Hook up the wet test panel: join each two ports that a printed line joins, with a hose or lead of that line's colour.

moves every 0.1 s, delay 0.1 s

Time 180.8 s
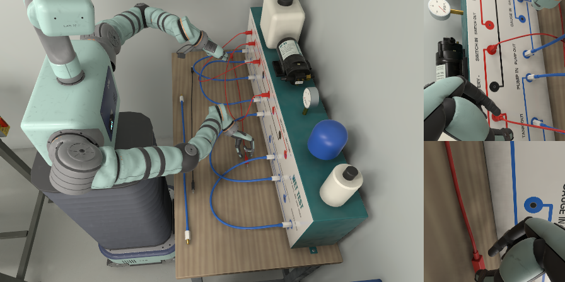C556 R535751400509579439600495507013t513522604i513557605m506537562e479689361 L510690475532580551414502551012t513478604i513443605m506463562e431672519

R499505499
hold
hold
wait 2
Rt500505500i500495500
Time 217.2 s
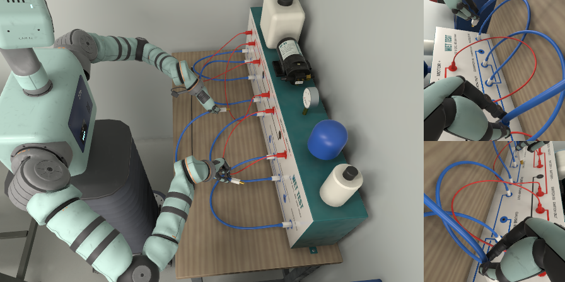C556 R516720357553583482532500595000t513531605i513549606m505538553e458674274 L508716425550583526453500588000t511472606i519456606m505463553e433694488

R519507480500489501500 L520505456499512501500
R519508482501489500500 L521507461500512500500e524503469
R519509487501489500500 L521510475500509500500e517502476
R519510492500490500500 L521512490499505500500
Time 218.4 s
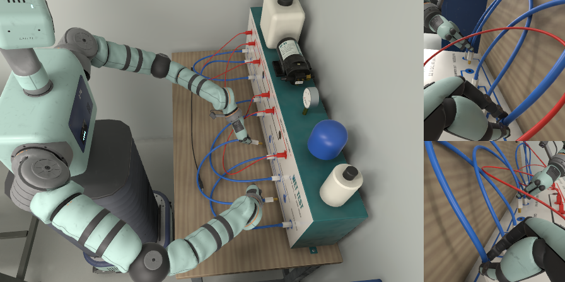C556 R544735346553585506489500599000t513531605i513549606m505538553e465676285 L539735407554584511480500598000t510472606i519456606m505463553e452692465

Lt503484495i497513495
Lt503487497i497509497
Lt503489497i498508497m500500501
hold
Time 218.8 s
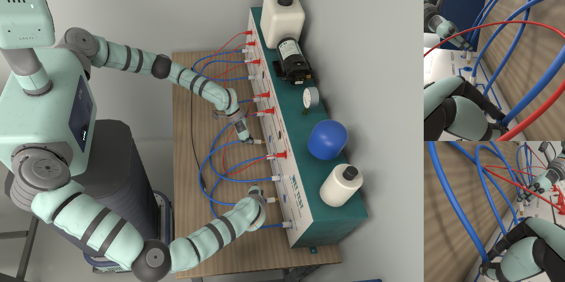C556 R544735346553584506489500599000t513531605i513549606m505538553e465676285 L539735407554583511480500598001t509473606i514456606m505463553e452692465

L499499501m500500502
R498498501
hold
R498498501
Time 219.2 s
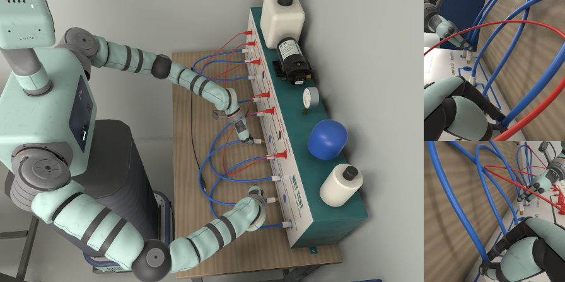C556 R544735346553584506489500599000t513531605i513549606m505538553e465675285 L539735408554583511480500598001t509473606i514456606m505463555e452692465

hold
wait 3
Lm500500501
Li500507498
hold
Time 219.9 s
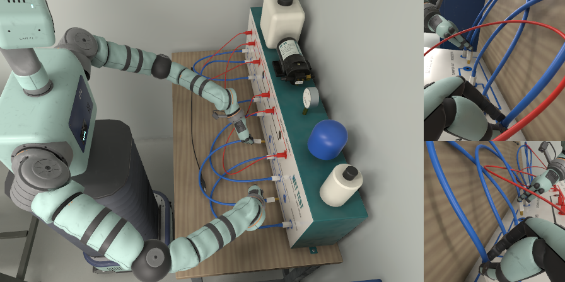C556 R544735346553584506489500599000t513531605i513549606m505538553e465676285 L539735408554583511480500598001t509473606i514456606m505463556e452692465

Lt504489498i501507498
Lm500501501
R500498501 L500499501500499500500
R504498501500501500500 L505499501500494500500
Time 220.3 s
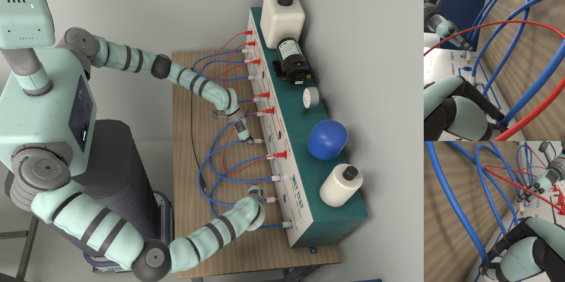C556 R544735346553584506489500599000t513531605i513549606m505538553e466676285 L539735408554583511480500598001t509473606i514455606m505463557e452692465

R508498502500502500500 L509500501499490500500
R509498502500502500500 L509500501499491499500
R507498502 L508499501500493499500
R506498501500501499500 L506498501
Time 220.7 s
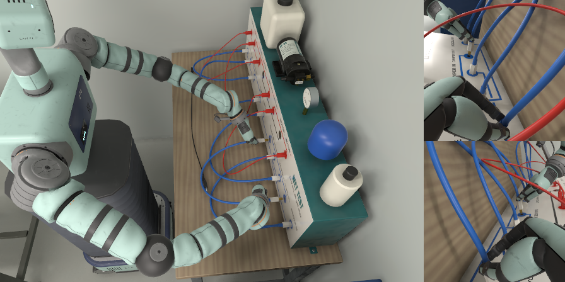C556 R548735347553585505491500600000t513531605i513549606m505538553e467676289 L544736408552583517467501594001t509473606i514455606m505464557e453692462

R505498501 L504498500
L502498500
hold
hold
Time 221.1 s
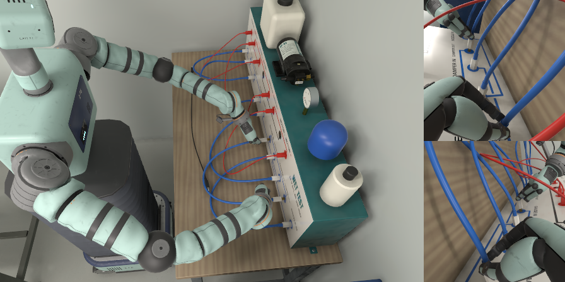C556 R550735347554584505492500600000t513531605i513549606m505538553e468677291 L545736408552583518467501594001t510473606i514455606m505464557e454692460

hold
R500498501500500501500t502515495i503483494 L501497501500503504500t503487497i501510497
R502497501t502516494i504482493 L503496502500505507500t504486496i502511496m500499499
R506498501500500501500t502517493 L505496502499504505500t504484495i502513495m500499498
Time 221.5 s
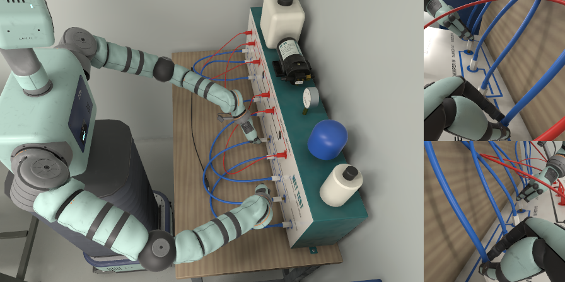C556 R550735347553585505492500600000t514531605i517549606m505538553e468677292 L546736409548586516470499595001t510473606i514456606m505463557e456689459

R508500501i500481492 L507497501499502502500t503482494i502514494
R509499501i492485493 L509498502t503480494i503516494m500500498
R511499501 L510499503t503479493i503517493m500500498
R513500501i497482492 L512500503t502477492i503519492
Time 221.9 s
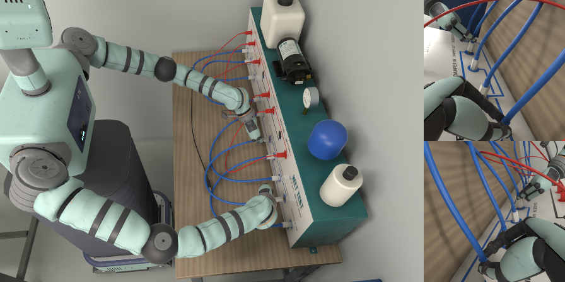C556 R553735347552585505492500600000t515532604i519549606m505538553e470677295 L548735409547587514472499596001t513473606i514456606m505463555e458687457

R516500501 L514501504t502476491i504519491
R517502501 L516502504m500500499
R519502500 L516503503
R517504500 L516503505
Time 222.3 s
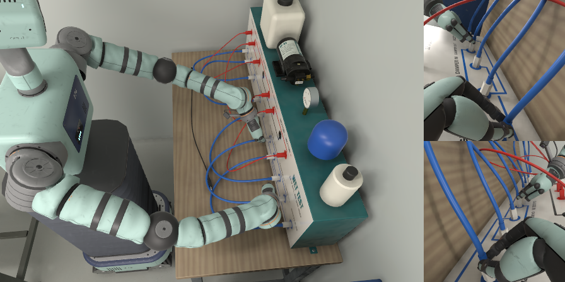C556 R555734347552585505491500600000t516533604i515549606m505538553e472678303 L550735409547587514472500596001t514475606i515458605m505463553e460685452

hold
hold
R509504499 L510502504i502516492
R503502499t498514495i501483493e496496479 L504501503t500475492i502515493
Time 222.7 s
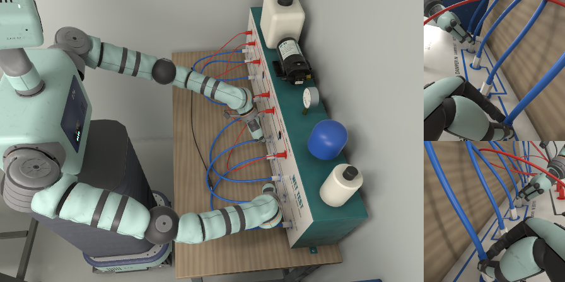C556 R555734347552585505491500600000t516533604i515549606m505538553e472678304 L550735408547587514472499596002t515475606i515458605m505463553e460685450

R498501500e495495476 L499500501
R494499500t499513495i502484494 L494500500t500477493i502514494
R495498500500501500500i503485494 L494499500
R496498500i503486495
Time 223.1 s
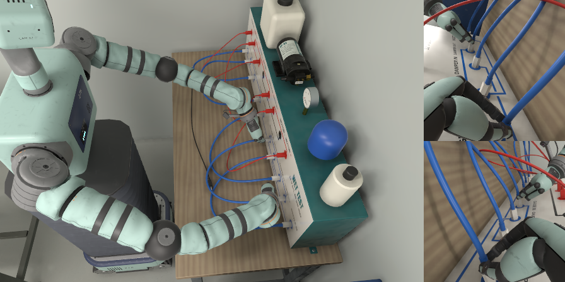C556 R554735348552585504492500600000t513532604i513548606m505538553e471676296 L549735409547587515472499596001t512474606i514457605m505463553e458687456

Lt502479493i503515494
Lt502481494i503513495
Lt502485496i502509497
Rt503513496 Lt502484495i500511496
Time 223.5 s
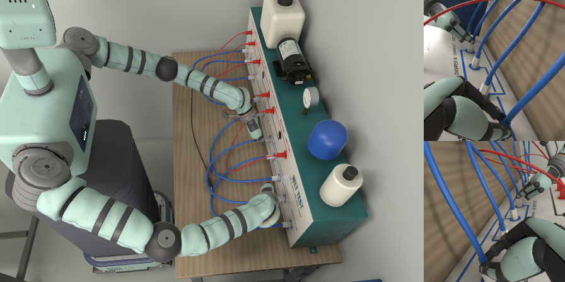C556 R554735348552585504492500600000t512533604i515548606m505538553e471675295 L549735409547587515472499596001t512473606i520457606m505463553e458687457

Rt501507498i500491497 Lt501483495
Rt501506498i500492497m500499502 Lt503482495i500513495
Lt503486496i501509497
Lm500500501
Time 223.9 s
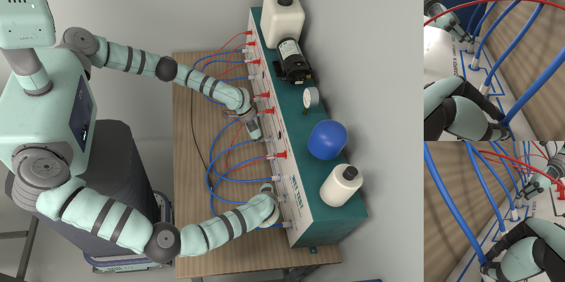C556 R554735348552585504492500600000t512533604i514548606m505537554e470675295 L548735409547587514472499596001t510473606i516456606m505463553e458687457

Rm500500502 Lt503485496i499510496
Rm500500502 Lt503486497i501509497
Lt503487497m500500501
Lt503486496
Lt503487497i501509497
Rt502506499i501493498m500500501 L498498499t503488497i500508498m500500501
Rt502500500i500498499m500500502 Lt503494498i500501499m500501503
Rt501493500i499505499m500499503 Lt503501498i499492500m500501506
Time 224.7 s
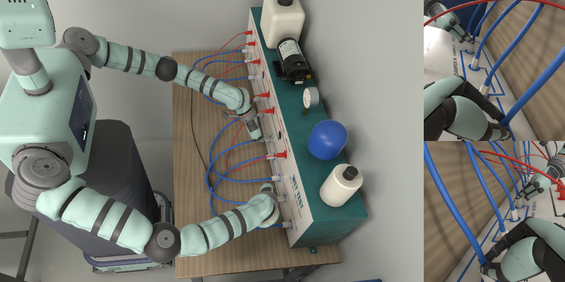C556 R554735348552585504492500600000t511532604i514548606m505537557e470675295 L548735409547587514472499596001t510474606i514456606m505463555e458687457

Rt501490500i499509499m500499504 Lt503504499i499487500m500501507
Rt501490500i499509500 Lt503504499i499487499m500500505
Rt501494500m500500502 Lt502503499i499491499m500500502
Ri500502500m500500502 Li500497500m500500501
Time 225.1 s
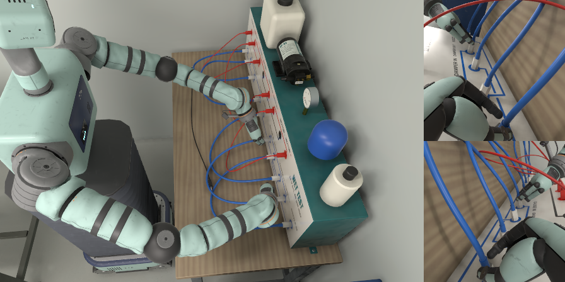C556 R553735347552585504492500600010t512523604i513556605m505536561e470676295 L548735408547587514472499596011t513478605i513445605m505464562e458687457

hold
R496495500 L497494501
R491486500m500501500 L492484500
R482480499 L486474499t499500501
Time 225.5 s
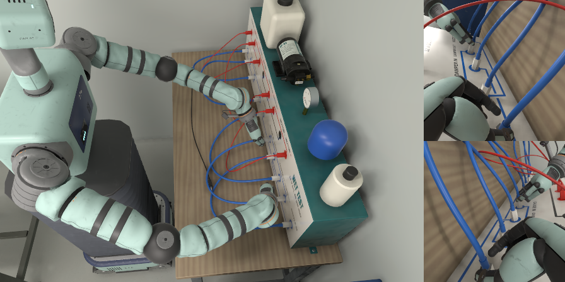C556 R553734347552585504492500600012t513522604i513557605m505536562e470675294 L548734408547587514472499596012t513478604i513443606m505464562e458687457

R472482498 L481467499
R464486497 L478463499
R459490497 L477462498t500499500
R457492497e486482473 L477462498
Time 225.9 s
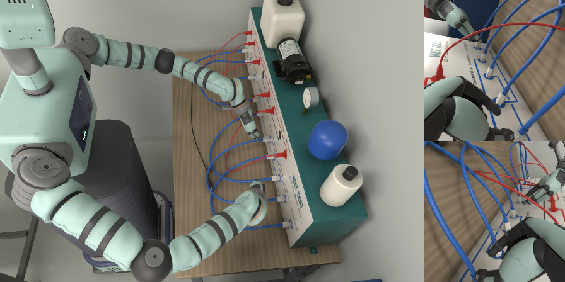C556 R540727346553585504492500600012t513522604i513557605m505537562e464667278 L540719408547587515472499596012t512479605i513443606m505464562e455684468

R457493497e486481476 L477463499
R463494498e488485482 L480469499
R480496500 L489483500
R494499501
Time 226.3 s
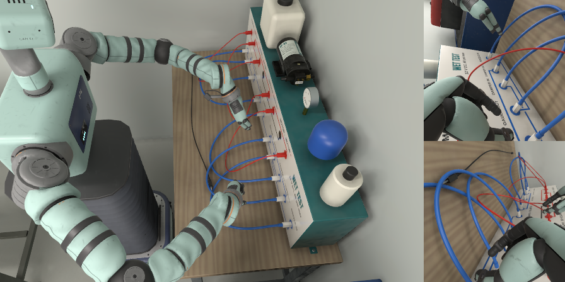C556 R525725345553585504492500600012t513522604i513557605m505537562e459660270 L531706407547587515472499596012t513478605i513443606m505464562e455680474

hold
L500499500
B498502503
B491510516
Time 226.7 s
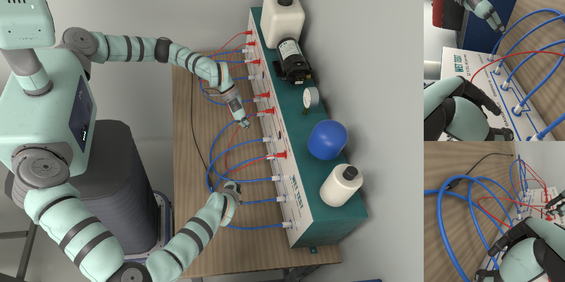C556 R524725345552585504492500600012t513522604i513557605m505537562e459660270 L531705407547587515472499596012t513478605i513443606m505464562e454679474

L497497502500500500500 B481522533
B472531547
B468534553
B470532551
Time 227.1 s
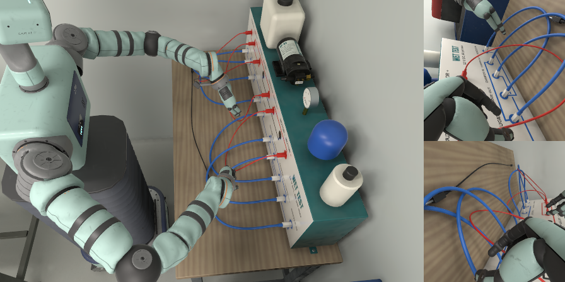C556 R519725364551586510483499599012t513522604i513557605m505537562e460660285 L520705427545587519463498593012t513478605i513443606m505464562e437679488

B477525540
R503502493 B488514521
hold
hold
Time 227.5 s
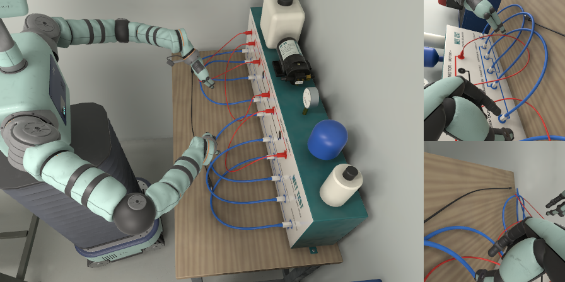C556 R505724392551585514471501596012t513522604i513557605m505537562e459660304 L499704455543587523453500588012t513478605i513443606m505464562e414679502

hold
hold
hold
hold
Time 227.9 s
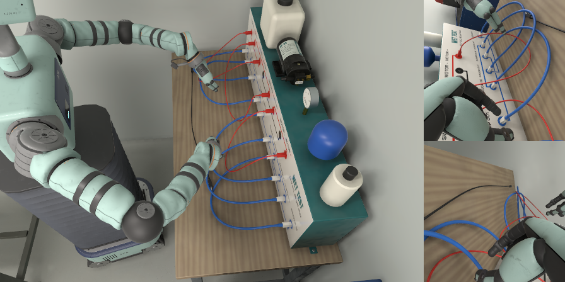C556 R508725390550585515471500596012t513522604i513557605m505537562e460660303 L502705452543587524453499588012t513478605i513443606m505464562e414679503

hold
hold
hold
R499499501500501500500 L499499501500499500500
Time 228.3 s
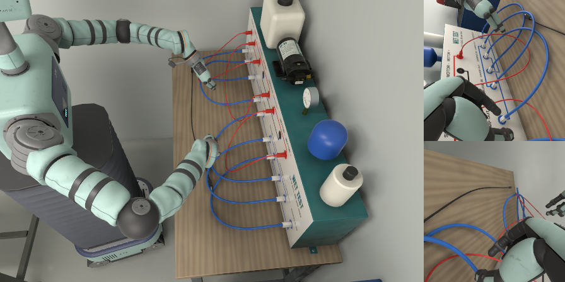C556 R507725391550585515471500596012t513522604i513557605m505537562e460660304 L501705453543587524453499588012t513478605i513443606m505464562e414679503

R494498507499508499500 L492501513500495499500
R489498514499515499500 L487505524501490498500
R488498519500517498500 L485507528501488498500
R490498518500518498500 L486507529501487499500
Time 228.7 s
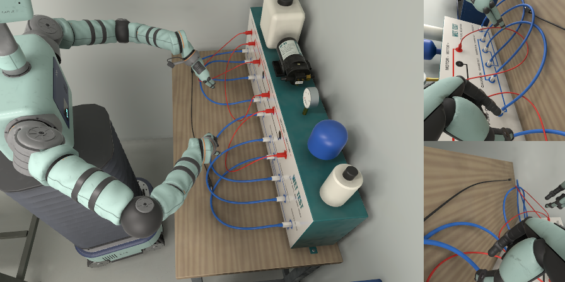C556 R505725394552585506486501599012t513522604i513557605m505537562e461662306 L498707460541586529444499583012t513478605i513443606m505464562e408681507

R492498516500519498500 L487507528501487499500
R492498516501519498500 L487507527502488499500
R491498517501519498500 L487506527502488499500
R491498517500519498500 L487506527501487498500
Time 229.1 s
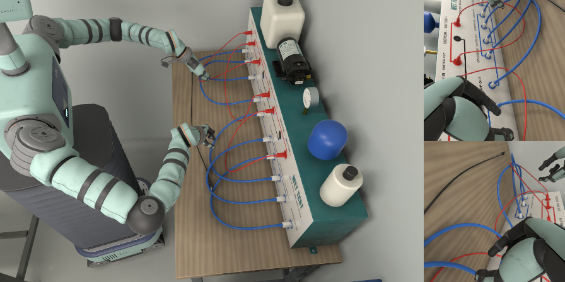C556 R502725401554584491514501599012t513522604i513557605m505537562e461674313 L493710473536585538429499570012t513478605i513443606m505464562e399683513

R491498516500519498500 L487507528501487498500
R491499516500519498500 L486507528502488499500
R491499516499518498500 L486507527502488499500
R491499516499518498500 L487507527501487499500
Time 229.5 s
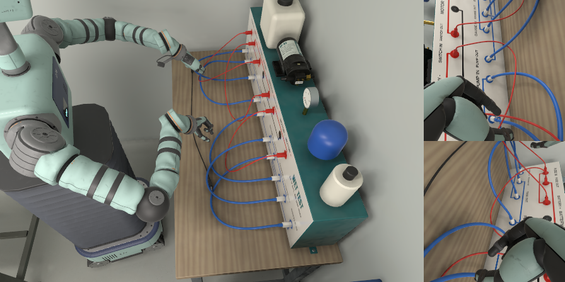C556 R498725407552583478539500592012t513522604i513557605m505537562e461682322 L488714484531584545418499557012t513478605i513443606m505464562e393685515

R491499516500519498500 L488506527501487498500
R492499515500519498500 L488506527502488498500
R492498515499518498500 L487507527502488499500
R492498515499518498500 L487507527502488499500
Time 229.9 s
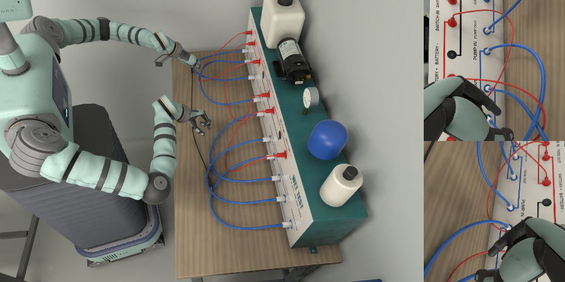C556 R494725415544581462566499575012t513522604i513557605m505537562e458692342 L481718498523582553408501538012t513478605i513443606m505464562e384687518

R491499515499518498500 L487506527502487499500
R492499515500518498500 L487506527501487498500
R492500514500518498500 L487508526501488498500
R492503513499518498500e483506536 L488511524502488499500
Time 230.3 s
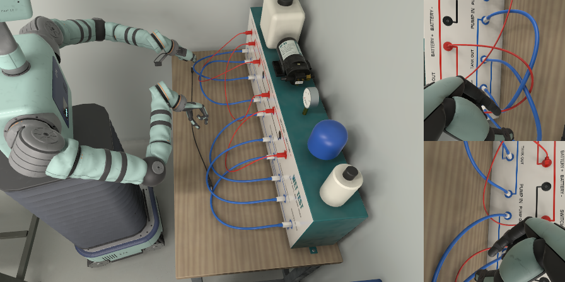C556 R491725422533580450585498553012t513522604i513557605m505537562e451699360 L476721511514581557402503520012t513478605i513443606m505464562e378689519

R493510512499518498500 L488515523502488499500
R493518512500517498500 L488521522502488498500
R492527511500516498500e484498531 L487528520502488498500
R492530510500515498500e489491529 L487530518501489499500
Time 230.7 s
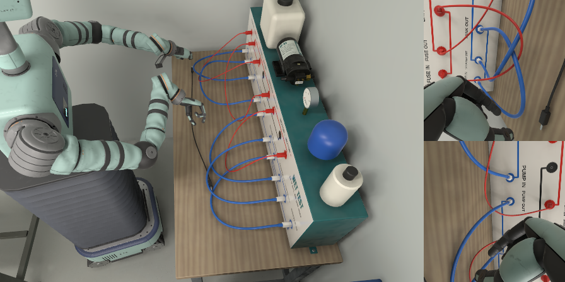C556 R488730427522579442595497531012t513522604i513557605m505537562e445700371 L471729521506579560400504504012t513478605i513443606m505464562e375692518

R495518505501509499500e495492518 L492518510501493500500
R498504500501503499500 L498504502501498500500
hold
hold
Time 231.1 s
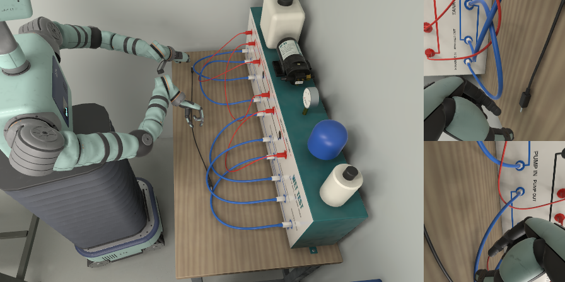C556 R485739430515578440598494516012t513522604i513557605m505537562e441698379 L467738527500579562400505493012t513478605i513443606m505464562e373696516

L499498498
hold
L499498499
R499498498 L499497498
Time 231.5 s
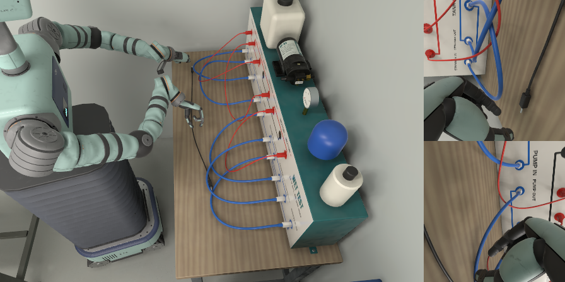C556 R485739430515579440598494517012t513522604i513557605m505537562e441698379 L467738526500579562400505493012t513478605i513443606m505464562e373696516

hold
hold
hold
hold
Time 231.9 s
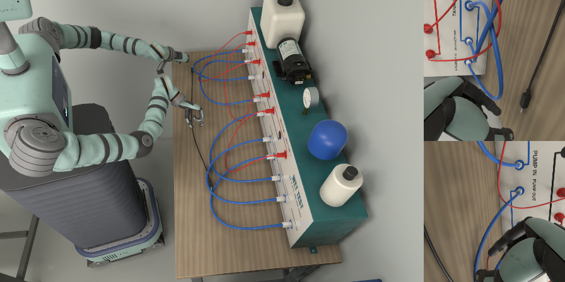C556 R485739430515579440598494517012t513522604i513557605m505537562e441698379 L467737526500579562400505493012t513478605i513443606m505464562e373696516

L501513500t500497499i500503499
L503525500t500493498i500507498m500500499
L506523499t500498500i500502500m500499500
L508516500t500495499i500504499m500500499
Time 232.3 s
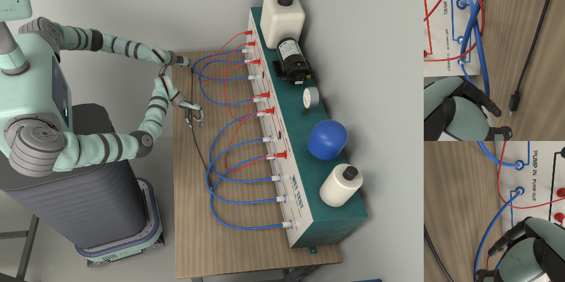C556 R485739430515579440598494517012t513522604i513557605m505537562e441698379 L469746527499579562400505493005t513474604i513448604m505464562e375699513

L512509500t501492498i501507498m500500497
L515504500t500502501i499499501m500500501
L515503500
L514503500m500500502
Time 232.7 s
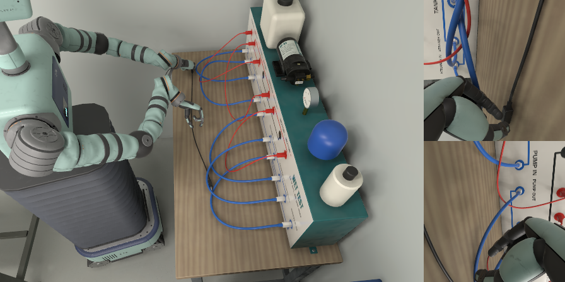C556 R485739430515579440598494517012t513522604i513557605m505537562e441698379 L475750527499579562400505493004t513473604i513448605m505464562e381700510

L510504500t500503500i500497500
L505506499
L502503499
L500499499
